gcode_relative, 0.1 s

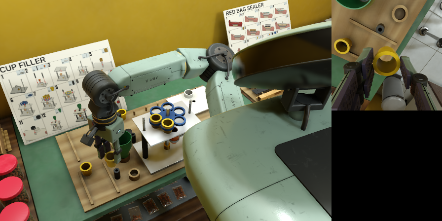R 494 263 172, 0 1 -100, -82 -57 -1, 37. Base. Camera -91 338 864, 68 -29 -67, -38 -93 2

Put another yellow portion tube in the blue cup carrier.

G91 G1 X3.4 Y-18.0 Z13.0 A0.0 B0.1 C-5.4 S34.3
